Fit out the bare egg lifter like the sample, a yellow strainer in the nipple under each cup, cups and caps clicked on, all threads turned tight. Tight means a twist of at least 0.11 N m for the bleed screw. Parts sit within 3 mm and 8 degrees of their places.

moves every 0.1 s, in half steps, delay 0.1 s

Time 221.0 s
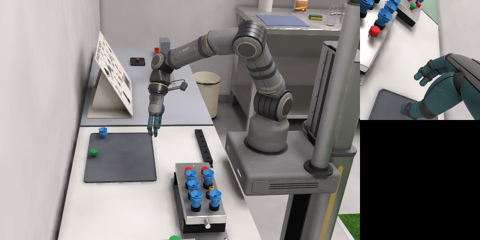C527 R489666553500600500472500404042t512512605i520566605m505566606e553586542

R396516608499548502500
R397520606499548502500
R397524606502548501500
R400528604502546501500
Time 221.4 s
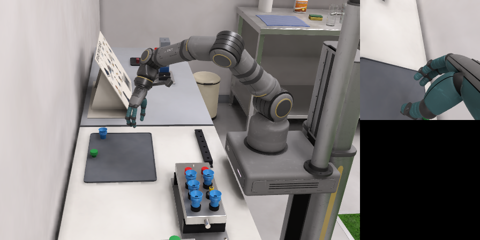C527 R472668570501600500448500415042t512512605i520566605m505566606e539596547

R400532604501546503500
R400540603499546502500
R403548601499548502500
R406562596501548503500
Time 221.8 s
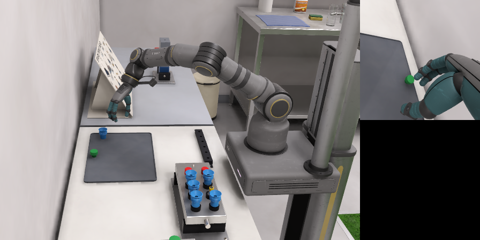C527 R456673587501600500428501431042t512512605i520566605m505566606e528608557

R413572588501546503500
R429574570501538503500
R449568549501530503500
R471546526
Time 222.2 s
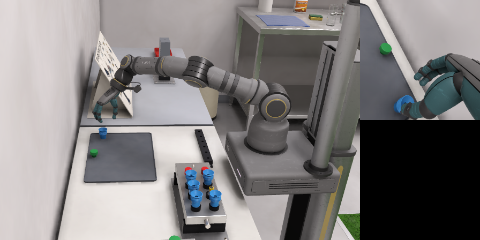C527 R442684602501600500413501451042t512512605i520566605m505566606e522623570

hold
hold
hold
hold
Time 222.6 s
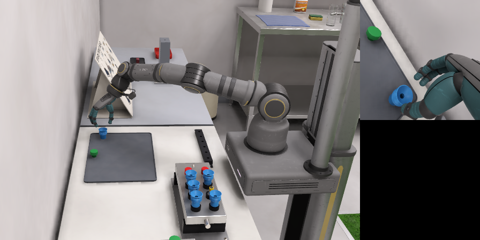C527 R438690606500600500409500458042t512512605i520566605m505566606e521628573

hold
hold
hold
R501500498
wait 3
R500512500
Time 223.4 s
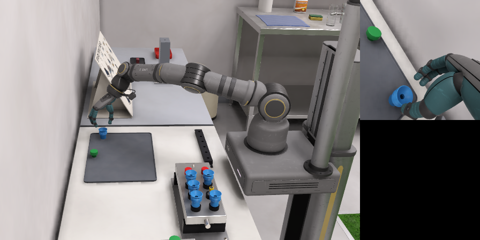C527 R438690606500600500409500458042t512512605i520566605m505566606e521628573

R500524500
R500536500
R500536500t500504500i500497500m500497500
R500530500t500506500i500495500m500494500
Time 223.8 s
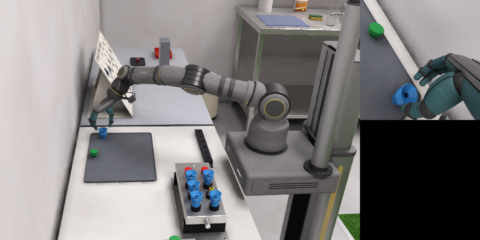C527 R438694605500600500409500458042t512512605i520566605m505566606e521629573

R500520500t500506500i500495500
R500512500t500506500i500495500m500494500
Rt500505500i500495500m500494500
Rt500502500i500495500m500497500
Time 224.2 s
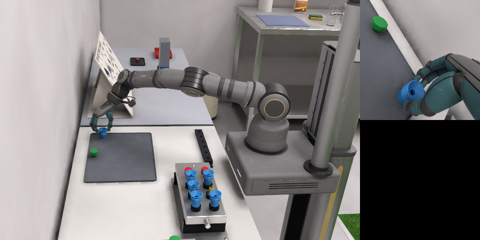C527 R438698605500600500409500458029t513518605i520561605m505560606e521632573

Rt500500499i500495500m500500499
Rt500506499i500499500m500497499
Rt501512497i499497499m500495498
Rt502516497i499496499m500493498
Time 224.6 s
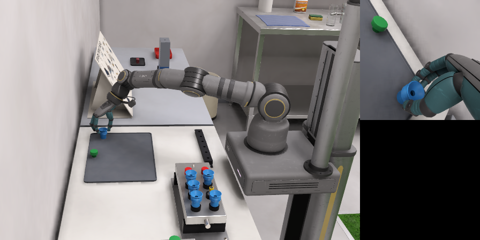C527 R438698606500600500409500458028t512518605i520558606m505559605e521632573

Rt501514497
R502486501500498500500i499495499m500493498
R503462499500494500500i499494498
R510434488500482500500
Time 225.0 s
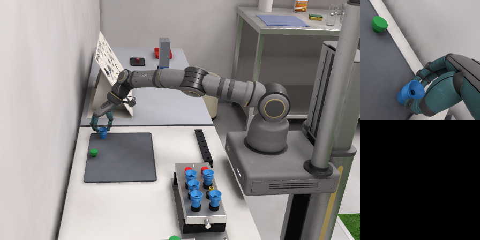C527 R438697606500600500409500458026t513520605i520559606m505559606e521632573

R523410474500470500500t501514497m500492498
R540402454500458500500
R554404437500452500500
R566416424498450499500m500492497
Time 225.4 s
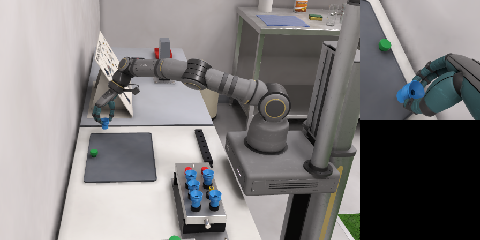C527 R442683601500600500418500443026t513520605i520558605m505559606e522624571

R573428416498450499500
R579440412499450497500e529432434
R580448408501448498500e534438433
R582456407501448498500e538442434
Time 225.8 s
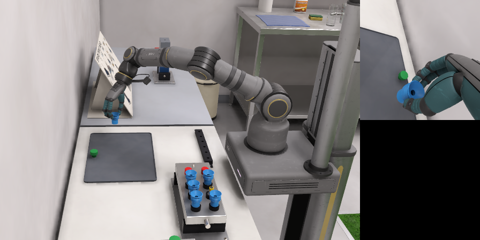C527 R453672588499600500437500423026t513520605i520558605m505558605e526611562

R583462403499448497500
R585468403499450497500
R586470401499450497500
R586474401500450500500
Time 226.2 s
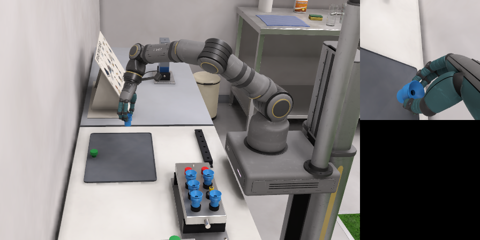C527 R467665572500600500461500408026t513520605i520558605m505558605e533602551

R586478401500448500500
R586482401501448498500
R586484401499448497500
R587486400499450497500
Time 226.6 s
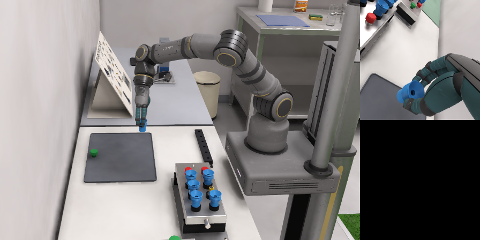C527 R481662556499600500489500401026t513520605i520558605m505558605e543593544

R587490400499450497500
R589492400501450498500
R588494402501450498500e567470488
R586496401500450500500
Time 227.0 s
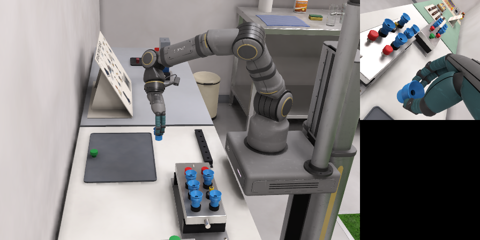C527 R495660539500600500517500401026t513520605i520558605m505558605e555586540

R586498401500450500500
R586502401500450500500
R586504401501450498500
R586508401499450497500
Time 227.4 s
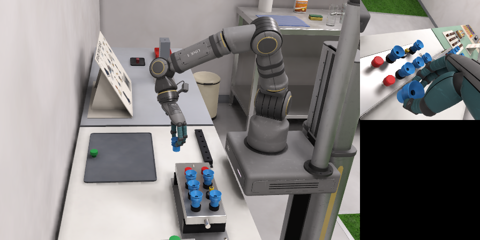C527 R509660523499600500544501410026t513520605i520558605m505558605e565582540

R585510403499450497500
R585516403498450499500
R583522405500450500500t500515496
R575532415500454500500
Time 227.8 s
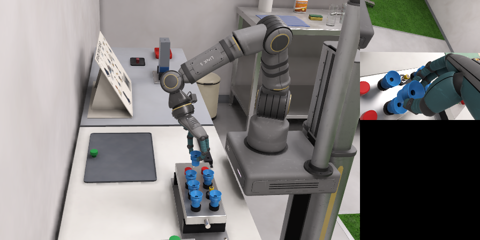C527 R523662507500600500568500426026t513520605i520558605m505558605e571580540

R560540431500462500500
R539538456498474499500
R520524477
hold
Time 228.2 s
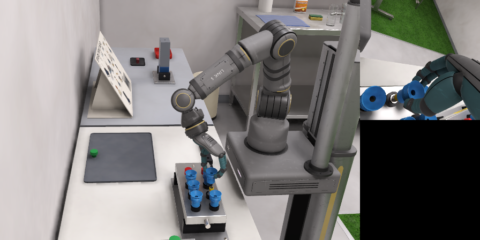C527 R533668496500600500581501442026t512520605i520558605m505559605e572582534

hold
R499500502
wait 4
R497498503
hold
hold
hold
